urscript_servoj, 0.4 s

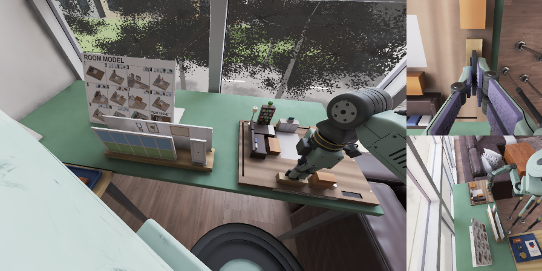R joints 77 101 -73 128 109 -96 -60, 579 -67 86, 0 0 -100, -91 -41 0, 5. Torso joints 566. Base. Head 34 48. Camera 221 44 514, 55 37 -74, 56 -83 0
servoj([1.3361, 1.7576, -1.2806, 2.2285, 1.8963, -1.6820, -1.0534])
rq_move(244)
set_torso([0.566])
set_base([0.000, 0.000, 0.0000])
set_head([0.5937, 0.8379])

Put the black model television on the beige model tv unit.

servoj([1.3365, 1.7539, -1.2852, 2.2313, 1.8905, -1.6796, -1.0525])
rq_move(213)
set_head([0.5909, 0.8371])
